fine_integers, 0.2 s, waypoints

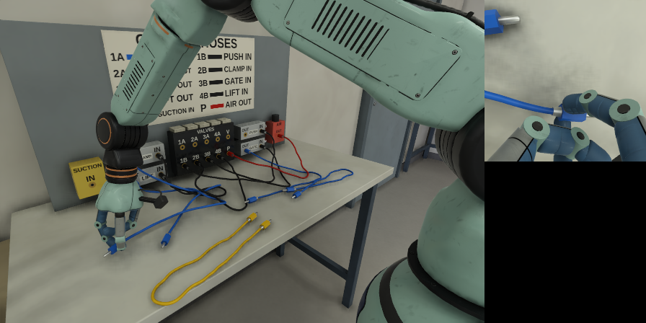R 480 314 36, -5 21 -98, -21 95 21, 20, tips 0 28 100, 9 1 141, -16 6 145. Base. Camera -42 385 413, 72 -58 -37, -63 -78 -1
48049,31364,3622,3327,-30747,-3322,2017,0,2808,9959,926,69,14085,-1590,569,14480,0,0,0

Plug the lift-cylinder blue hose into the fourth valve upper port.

47687,30682,6229,2517,-30790,-3757,520,0,2802,9963,-193,228,13571,-180,192,13852,4,-1,-1
